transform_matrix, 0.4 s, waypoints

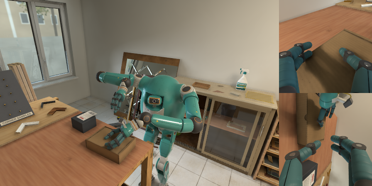R 522 -43 167, 84 31 -44, 41 17 90, 22, tips 0 -19 144, 12 20 146, -12 20 146. L 682 56 76, 76 -50 -42, -59 -79 -13, 63, tips 0 41 145, 12 -39 146, -12 -40 147. Base. Camera 1150 588 637, -75 -54 -38, -59 81 2
right matrix: -0.355 0.409 0.841 0.522 0.935 0.174 0.310 -0.043 -0.019 0.896 -0.444 0.167; gripper: 0.022; thumb: 0.000 -0.019 0.144; index: 0.012 0.020 0.146; middle: -0.012 0.020 0.146
left matrix: 0.266 -0.594 0.759 0.682 -0.348 -0.794 -0.499 0.056 0.899 -0.131 -0.418 0.076; gripper: 0.063; thumb: 0.000 0.041 0.145; index: 0.012 -0.039 0.146; middle: -0.012 -0.040 0.147
base: 0.000 0.000 0.000

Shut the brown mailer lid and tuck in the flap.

right matrix: -0.354 0.408 0.842 0.523 0.935 0.173 0.309 -0.043 -0.020 0.896 -0.443 0.167; gripper: 0.026; thumb: 0.000 -0.022 0.146; index: 0.012 0.021 0.147; middle: -0.012 0.021 0.147
left matrix: 0.265 -0.591 0.762 0.683 -0.358 -0.794 -0.492 0.057 0.895 -0.143 -0.422 0.070; gripper: 0.068; thumb: 0.000 0.044 0.145; index: 0.012 -0.043 0.146; middle: -0.012 -0.043 0.147
